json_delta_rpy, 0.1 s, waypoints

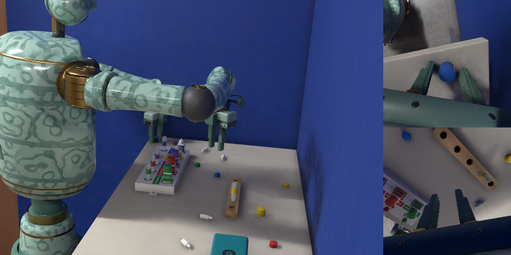R 478 -257 174, 0 1 -100, 30 -95 -1, 28. L 523 270 17, 0 0 -100, 89 46 0, 44. Base. Camera -371 -1536 731, 48 82 -31, 87 -49 5

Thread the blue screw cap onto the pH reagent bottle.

{"right": {"position": {"x": 0.2, "y": 0.0, "z": 0.1}}, "left": {"position": {"x": 0.1, "y": 0.1, "z": 0.5}, "rotation": {"roll": 0.0, "pitch": -0.2, "yaw": 0.0}}, "base": {"forward": 0.2, "left": 0.5, "turn_left": 0.0}}
